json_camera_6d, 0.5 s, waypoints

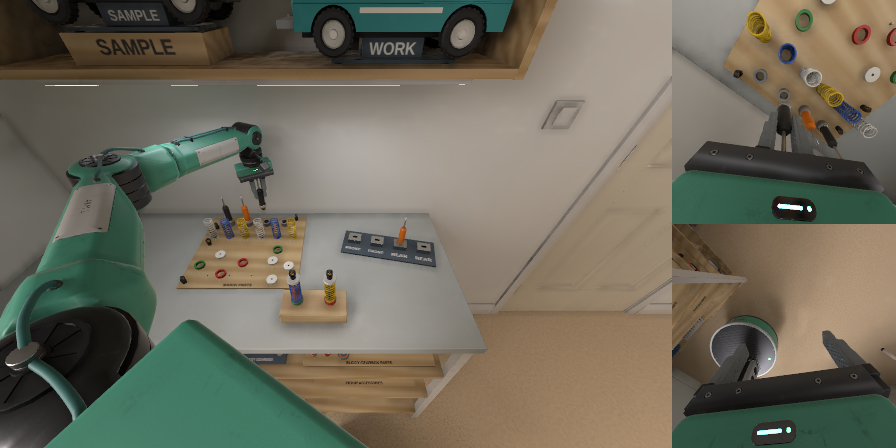R 552 381 347, 0 75 66, 86 34 -38, 110. L -267 -106 888, 0 75 66, -87 33 -37, 20. Base. Head 31 41. Camera 661, 0 -75 -66
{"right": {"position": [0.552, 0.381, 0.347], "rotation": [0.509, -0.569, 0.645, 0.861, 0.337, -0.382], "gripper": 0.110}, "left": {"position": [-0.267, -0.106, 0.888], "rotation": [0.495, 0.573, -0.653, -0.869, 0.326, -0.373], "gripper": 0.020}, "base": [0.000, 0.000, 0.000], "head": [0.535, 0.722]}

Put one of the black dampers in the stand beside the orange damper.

{"right": {"position": [0.552, 0.382, 0.347], "rotation": [0.509, -0.570, 0.644, 0.861, 0.338, -0.381], "gripper": 0.110}, "left": {"position": [-0.078, -0.080, 0.848], "rotation": [0.401, 0.604, -0.689, -0.916, 0.265, -0.300], "gripper": 0.000}, "base": [0.000, 0.000, 0.000], "head": [0.532, 0.723]}
